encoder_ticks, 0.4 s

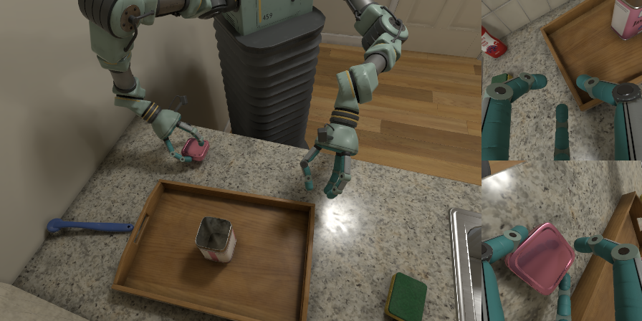R joints 127 42 132 122 60 77 30, 317 -421 60, 53 50 -68, 85 -38 37, 70, tips 0 -55 146, 22 13 143, -39 28 147. L joints 75 -4 -71 64 -143 59 -78, 667 -214 159, 52 -59 -62, -69 -72 11, 44, tips 0 30 147, 26 -15 146, -27 -15 147. Torso joints 434. Camera 878 -477 730, -54 19 -82, 44 89 -8
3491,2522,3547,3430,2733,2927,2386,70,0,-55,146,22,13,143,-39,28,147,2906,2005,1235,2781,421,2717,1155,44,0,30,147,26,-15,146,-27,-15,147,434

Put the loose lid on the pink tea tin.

3573,2461,3482,3518,2814,2968,2444,55,0,-37,145,22,13,143,-27,5,142,2908,2005,1236,2782,422,2719,1155,44,0,31,147,27,-15,146,-27,-15,147,432
